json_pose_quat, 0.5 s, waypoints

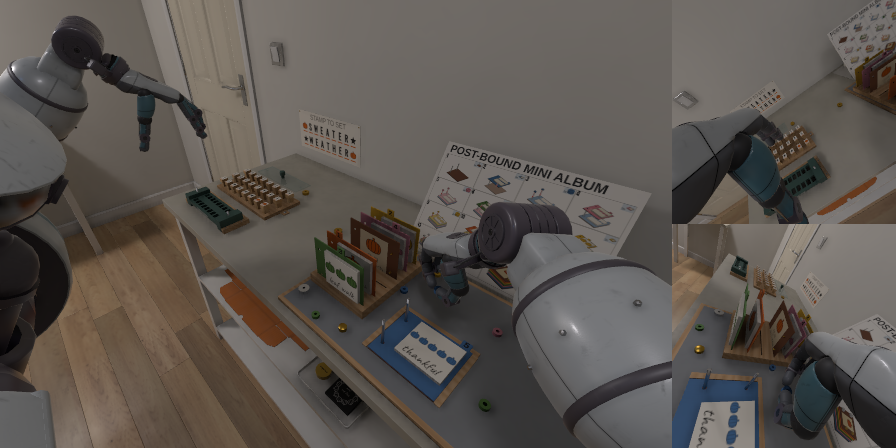R 724 -137 880, 3 3 -100, 43 90 4, 3, tips 24 40 133, 27 71 136, 9 56 78. L 490 527 1083, 0 0 -100, -100 0 0, 119, tips 21 14 152, 30 -130 154, 6 -130 154. Base. Camera 279 -374 1353, 53 65 -55, 76 -65 -3
{"right": {"position": [0.724, -0.137, 0.880], "rotation": [0.009, 0.220, 0.975, 0.019], "gripper": 0.003, "thumb": [0.024, 0.040, 0.133], "index": [0.027, 0.071, 0.136], "middle": [0.009, 0.056, 0.078]}, "left": {"position": [0.490, 0.527, 1.083], "rotation": [0.000, 0.707, -0.707, 0.000], "gripper": 0.119, "thumb": [0.021, 0.014, 0.152], "index": [0.030, -0.130, 0.154], "middle": [0.006, -0.130, 0.154]}, "base": [0.000, 0.000, 0.000]}

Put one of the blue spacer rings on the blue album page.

{"right": {"position": [0.686, -0.100, 0.880], "rotation": [0.001, 0.107, 0.994, 0.020], "gripper": 0.000, "thumb": [0.025, 0.051, 0.129], "index": [0.029, 0.060, 0.130]}}
